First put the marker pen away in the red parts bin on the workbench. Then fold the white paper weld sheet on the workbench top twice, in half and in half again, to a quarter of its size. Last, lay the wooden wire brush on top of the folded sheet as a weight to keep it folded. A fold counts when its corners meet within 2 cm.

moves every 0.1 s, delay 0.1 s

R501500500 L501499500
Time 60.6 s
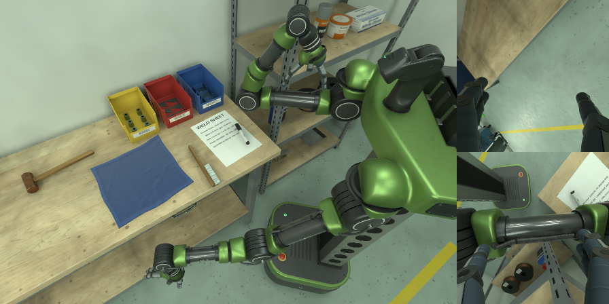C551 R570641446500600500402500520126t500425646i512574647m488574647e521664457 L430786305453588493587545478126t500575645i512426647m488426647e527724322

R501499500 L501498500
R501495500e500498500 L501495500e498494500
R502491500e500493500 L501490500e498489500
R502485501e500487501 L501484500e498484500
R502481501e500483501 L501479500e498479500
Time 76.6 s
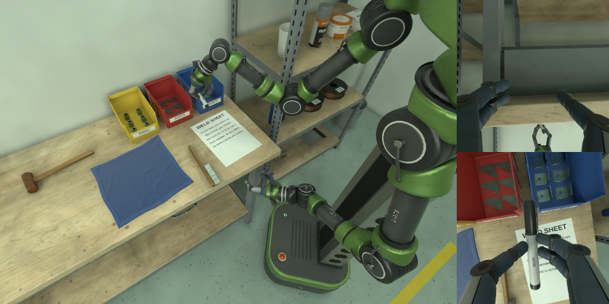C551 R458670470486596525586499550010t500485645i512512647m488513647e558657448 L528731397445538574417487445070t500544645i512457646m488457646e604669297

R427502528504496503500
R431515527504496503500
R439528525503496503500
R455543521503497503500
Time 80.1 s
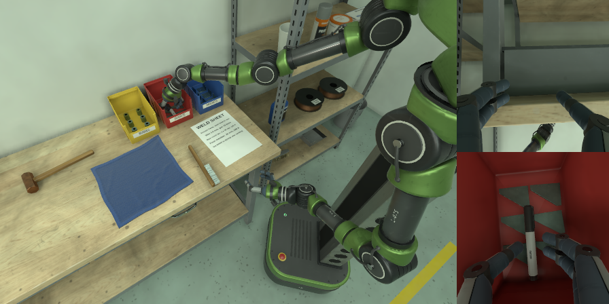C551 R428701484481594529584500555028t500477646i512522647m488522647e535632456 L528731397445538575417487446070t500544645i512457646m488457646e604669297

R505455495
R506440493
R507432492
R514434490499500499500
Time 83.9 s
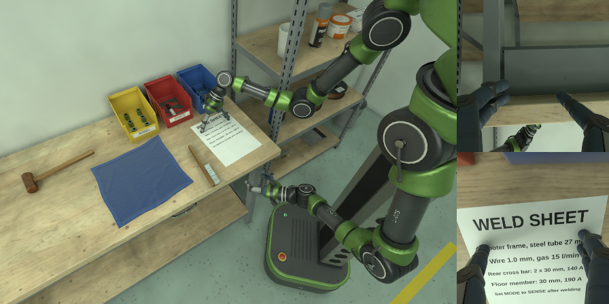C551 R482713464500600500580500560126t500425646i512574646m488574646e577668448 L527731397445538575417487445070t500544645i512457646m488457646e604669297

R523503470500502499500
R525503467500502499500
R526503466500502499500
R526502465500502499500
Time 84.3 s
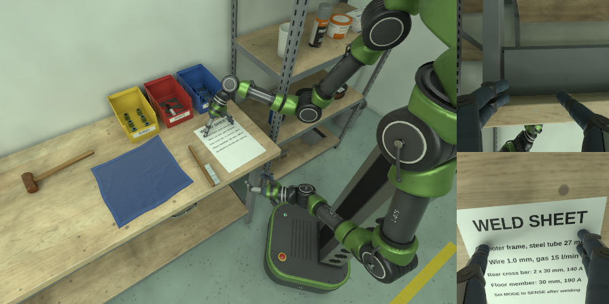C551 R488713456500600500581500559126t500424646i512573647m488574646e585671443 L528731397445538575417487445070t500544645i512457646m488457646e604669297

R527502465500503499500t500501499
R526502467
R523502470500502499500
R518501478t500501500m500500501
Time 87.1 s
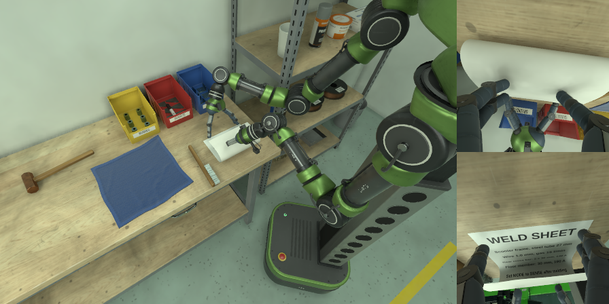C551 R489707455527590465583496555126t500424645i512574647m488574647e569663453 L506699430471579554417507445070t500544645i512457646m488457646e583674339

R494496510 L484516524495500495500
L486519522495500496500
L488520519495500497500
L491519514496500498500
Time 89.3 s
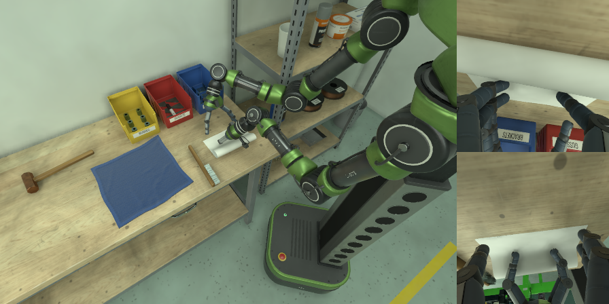C551 R490708453527589463585496553126t500424645i512574647m488574647e571664452 L498712441476586545417507444070t500544645i512457646m488457646e573670353

R507517488
R504519494
R502513497
R501507499 L500501499500500499500
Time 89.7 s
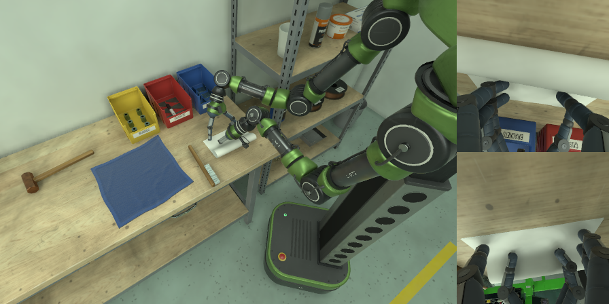C551 R492713450527588462585496552126t500425646i512575647m488574647e573665451 L498712441476586545417507444070t500544646i512457646m488457646e573670353

L500492499499496498500
Ri500499500 L502482499497493497500
L511475498497491497500
L522474497497493498500t500500499
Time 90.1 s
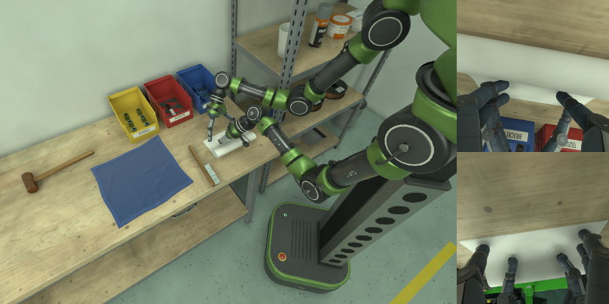C551 R492713450527588462586497552126t500425646i512575646m488574647e573666451 L499709441476587543420507440070t500544646i512457646m488457646e573669356

L532479495
L537485493499498499500
Ri500498501 L533497490
L526509487
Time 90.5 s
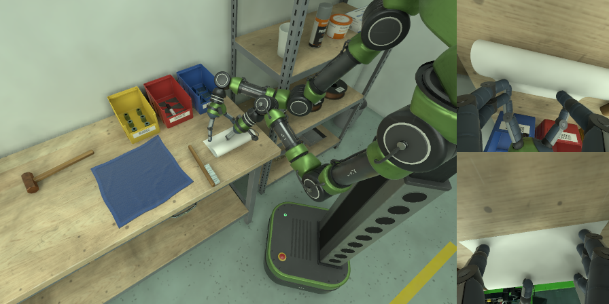C551 R492713450527588462586497552126t500425646i512575646m488574647e573666451 L510703439475588539424507436070t500544645i512457646m488457646e577671353

L518516485
L513519485
L510518486
Ri500497501 L508516487
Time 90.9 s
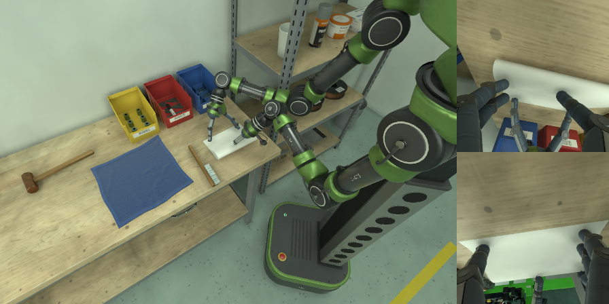C551 R492713450527588462586497552126t500425646i512575646m488574647e573666451 L516708434475588539424507436070t500544645i512457646m488457646e581673347

L507515489
L505513493
Rt500501500 L503510496
R501504499 L501503498
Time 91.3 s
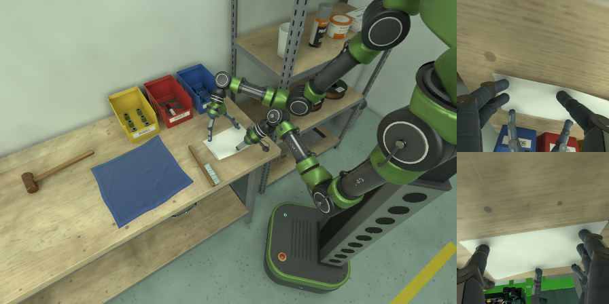C551 R492713450527588462586497552126t500425645i512575646m488574647e573666451 L517712431475588540424507436070t500544645i512457646m488457646e582674344

L500494499
Ri500496502 L497485500t500500501i500501500
L487479496
L476481491
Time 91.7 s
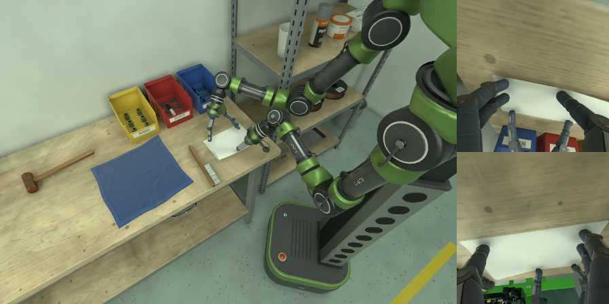C551 R492713450527588462586497552126t500425645i512575646m488574647e573666451 L517710431475588539424507436070t500544646i512457646m488457646e582673344

L466487484
Ri500495502 L460494479
L462500477
L469506478
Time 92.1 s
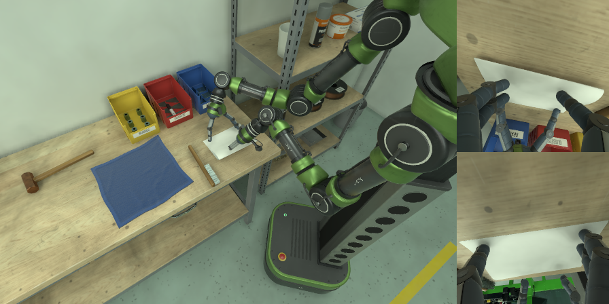C551 R492713450527588462586496552126t500425645i512575646m488574647e573665451 L504706425476589540424508436070t500544646i512457646m488457646e579673345

L482512482
Ri500494502 L494517486
L501518491
Rt500500501 L503516494
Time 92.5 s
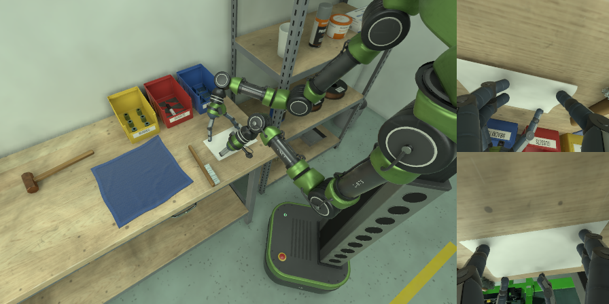C551 R492713450527588462586496552126t500425645i512575646m488574647e573666451 L500710420475589539424507436070t500544646i512457646m488457646e579674342

Ri500494503
Ri500494503
hold
Ri500494502 L501504499
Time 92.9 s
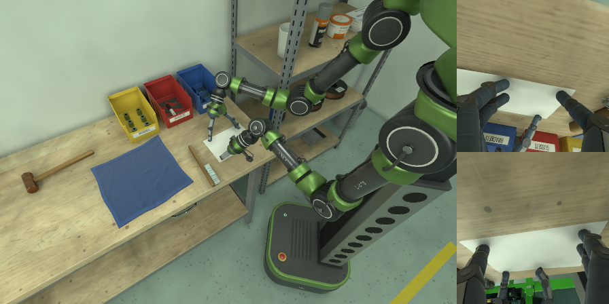C551 R492713450527588462586497552126t500425646i512574647m488574647e573665451 L500712419474588540424507436069t500544646i512457646m488457646e580674341

Lt500501499
hold
Rt500501499 L502498498
L504487496i500499500
R501499499t500509500i500490501m500491500 L515480490502502501500
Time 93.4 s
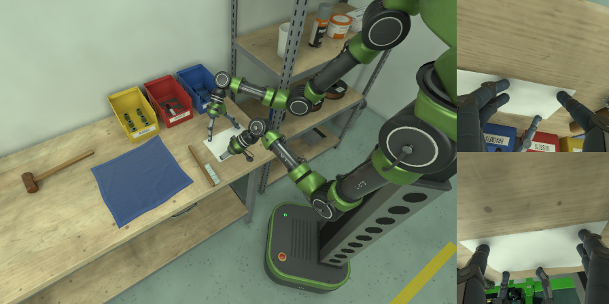C551 R492713450527588462585496552126t500425645i512575646m488573647e573665451 L501710419475588539424507436070t500544645i512457646m488457646e580674341

R502489499t500513500i500487500m500488500 L533480483506504505500
R502481493503493503500t500514501i500487501m500489500 L551487476509507509500t500500501
R503478484506482509500t500512500i500489500m500489500 L563493471512508512500
R504482476509471515500t500512500i500489500m500489500 L569497468513509513500
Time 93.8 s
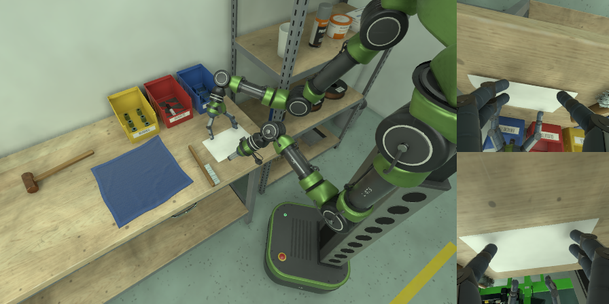C551 R492709449527590466581498558103t500440646i512560647m488560647e573666450 L514706413470583548419505441071t500545645i512457646m488457646e592675325

R504490470511464518500t500511500i500489500m500489500 L570500467514510513500
R503495469512460520500t500505500i500491500m500496500 L562510471515508515500
R502498469513459520500t500504500i500496500m500496500 L550527479516506518500
R503500472511462519500t500504500 L534544489517503520500
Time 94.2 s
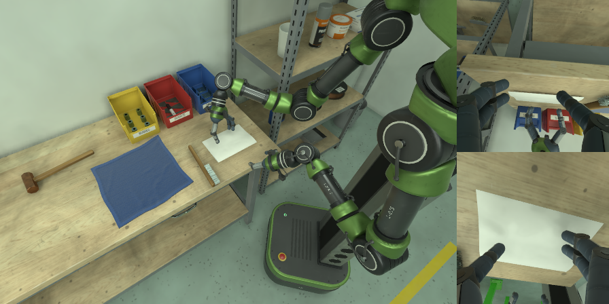C551 R493706439515598489548502587083t500449646i512549647m488551647e576668444 L535709403461567563414499449070t500545646i512457646m488457646e601669297

R503500477509468516500t500514500i500492500m500490500 L518557498518500521500
R503500484506478511500t500503500i500498500m500498500 L507557503517498519500
R502499491503488506500t500497500i500500499 L502549506514497515500
L501533505510498511500
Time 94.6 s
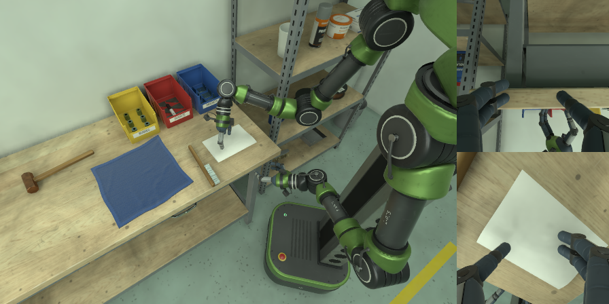C551 R493706433501600501520499598076t500454646i512547647m488547647e580669440 L539729404447542573417489446070t500545646i512457646m488457646e595669295

Ri500502500 L501518503
R501500500
hold
hold
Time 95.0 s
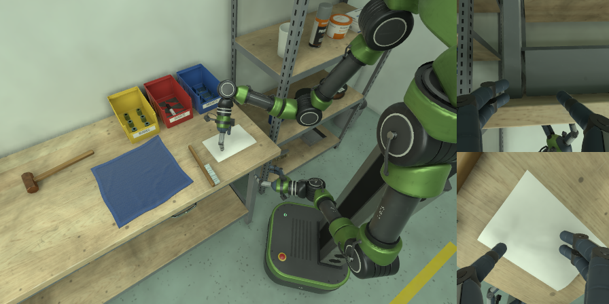C551 R493706433501600501519499598079t500451646i512548647m488547647e580669440 L539732404445538575417487445070t500545646i512457646m488457646e593670298

hold
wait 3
R502500501 L501499500
hold
hold
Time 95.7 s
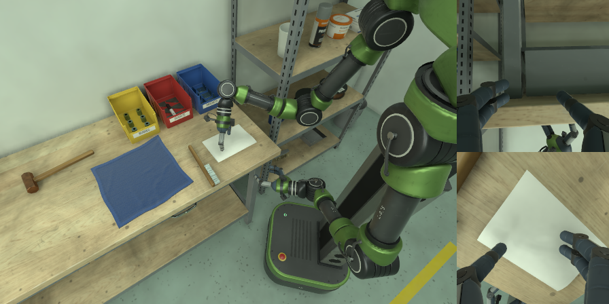C551 R493707433501600501519499598079t500451646i512548647m488547647e580669440 L539732404445538574417487445070t500545646i512457646m488457646e593670298

R501499500
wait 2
R499508497
R498516495
R498520495
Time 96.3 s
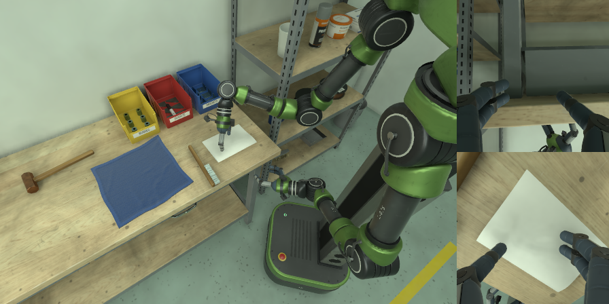C551 R493709432501600501519499598079t500451646i512548647m488547647e580669440 L539732404445538574417487445070t500545646i512457646m488457646e593670298

R499518497
R500512498
R503506500500502500500
R512502503500510500500
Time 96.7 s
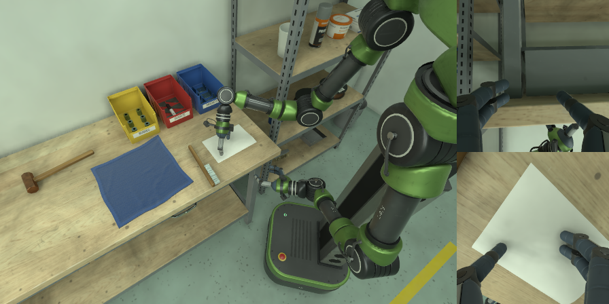C551 R492713431501600501520499598079t500452646i512548647m488548647e580670440 L539731404445538574417487445070t500545646i512457646m488457646e593670298

R522503506500520500500t500499500m500501500
R532503508500529500500
R538503509500535500500
R538503508500537500500
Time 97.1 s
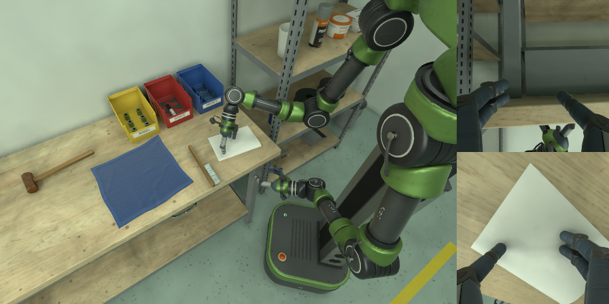C551 R500713433501600501546499589079t500451646i512548647m488547647e592673439 L539732404445538575417488445070t500545646i512457646m488457646e593670298

R535503505500537500500
R527502501500535500500m500502500
R519502498500531500500m500503500
R511502497500521500500
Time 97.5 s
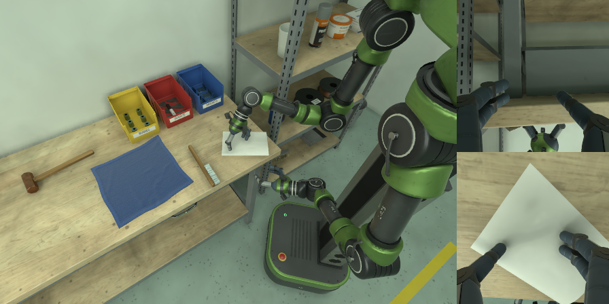C551 R510713434501600500580499561079t500451646i512548647m488547647e607675437 L539732404445538574417487445070t500545646i512457646m488457646e593670298

R506501498
R503493499500503500500i500501500
R502485500500497500500m500503500
R501483501500483500500m500501500
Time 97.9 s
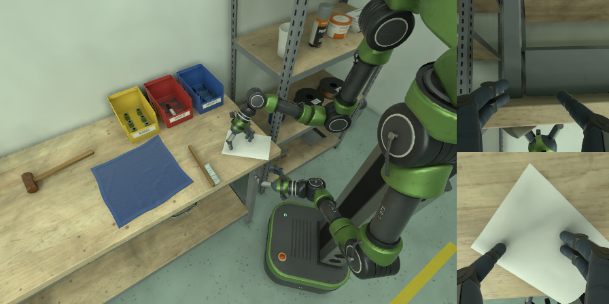C551 R511712434501600500582499557081t500451646i512548647m488549647e609675437 L539732404445538574417488445070t500545646i512457646m488457646e593670298

R502488502500469500500m500499500
R502494502500457500500
R502498502500453500500
R502502501499456500500
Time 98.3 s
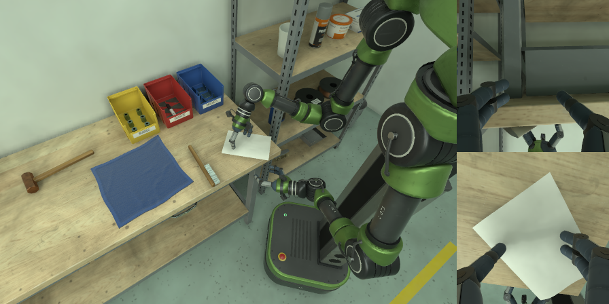C551 R511709435501600501551498586080t500451646i512548647m488549647e603675438 L539732404445538574417487445070t500545646i512457646m488457646e593670298

R501506501499463500500
R501511501499476500500
R502515500
R502512500
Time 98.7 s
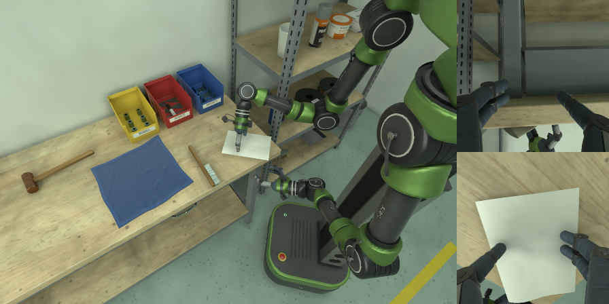C551 R511712435501600501520499598080t500451646i512548647m488549647e598674439 L539732404445538574417488445070t500545646i512457646m488457646e593670298

R502507499500501500500
R505502497501510500500
R510502495500520499500
R515503492500529499500i500499500m500499500
